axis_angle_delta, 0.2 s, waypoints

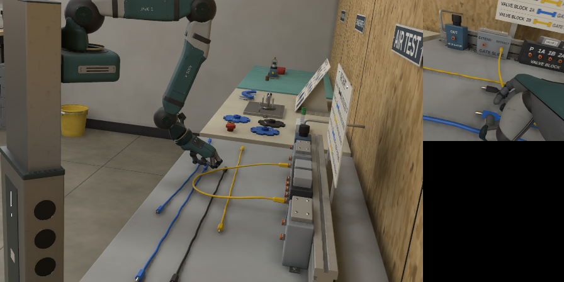R 450 -137 10, 41 27 -87, 54 -84 -1, 14, tips 17 27 107, 17 68 107, 6 43 74. Base. Camera -502 -1451 582, 57 77 -28, 82 -57 9

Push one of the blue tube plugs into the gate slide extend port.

position: 0.3 -0.2 -1.0; rotation: -0.89 0.33 -0.31 0.2; gripper: 1.3; thumb: 0.0 0.0 0.0; index: 0.0 0.0 0.0; middle: 0.0 0.0 0.0
base: 0.0 0.0 0.0
